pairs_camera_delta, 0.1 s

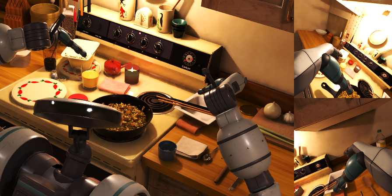R 262 -48 1784, -30 3 96, 89 -35 29, 119, tips 21 -14 152, 30 130 154, 6 130 155. L -273 -200 1846, 61 35 71, 52 50 -69, 119, tips 21 13 152, 30 -130 154, 6 -130 154. Camera 1173, 7 -85 -53

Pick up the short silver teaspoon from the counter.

noop
